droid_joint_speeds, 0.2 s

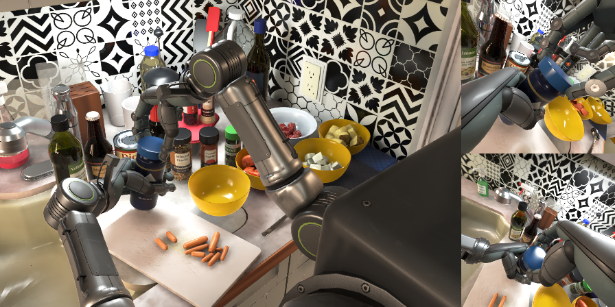R joints 42 -8 98 -3 -96 17, 733 -42 190, 6 20 -98, 100 1 6, 56, tips 19 19 148, 28 92 149, 7 93 149, -12 48 73, -25 48 66. L joints 37 -2 65 60 -64 12, 728 -65 84, -28 -85 -45, -96 28 6, 2, tips 17 -40 144, 26 -65 146, 6 -54 145, -15 -66 144, -33 -94 130. Torso joints 863. Camera 1 367 759, 63 -52 -58, -63 -78 2

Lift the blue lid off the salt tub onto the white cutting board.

[0.01, 0.33, -0.14, 1.10, 0.20, -0.96, 0.64, 0.000, 0.000, 0.000, 0.000, 0.000, 0.000, 0.000, 0.000, 0.000, 0.001, 0.004, -0.013, -0.003, -0.001, -0.012, 0.08, 0.04, -0.15, 0.16, -0.10, -0.12, 1.00, 0.000, 0.000, 0.000, 0.000, 0.000, 0.000, 0.000, 0.000, 0.000, 0.000, 0.000, 0.000, 0.000, 0.000, 0.000, 0.000]
